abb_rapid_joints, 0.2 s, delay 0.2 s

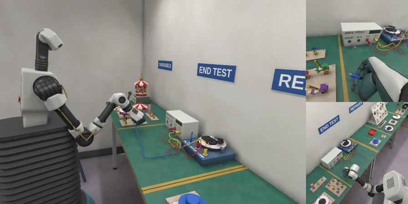R joints 30 -1 117 -11 -102 57, 544 -239 848, 29 38 -88, 62 -78 -14, 3, tips 18 34 106, 19 58 108, 7 44 65, -10 43 58, -22 42 53. Torso joints 225. Base. Camera -52 -1199 1281, 58 78 -25, 81 -59 3
MoveAbsJ [30.3,-1.1,117.5,-10.7,-101.6,56.9], vmax, fine, tool0;
g_MoveTo 2.5;
Set_thumb [18.4,33.5,106.2];
Set_index [18.9,57.6,107.9];
Set_middle [6.8,44.5,64.8];
Set_ring [-10.3,42.6,57.7];
Set_little [-22.0,41.5,52.6];
Set_torso [224.6];
Set_base [0.0,0.0,0.0];

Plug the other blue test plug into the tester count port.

MoveAbsJ [36.4,-3.5,106.1,-20.8,-101.7,71.9], vmax, fine, tool0;
g_MoveTo 0.0;
Set_thumb [18.8,36.3,104.4];
Set_index [19.2,53.5,105.9];
Set_middle [6.8,44.5,65.2];
Set_ring [-10.4,42.7,58.0];
Set_little [-21.7,41.5,52.9];
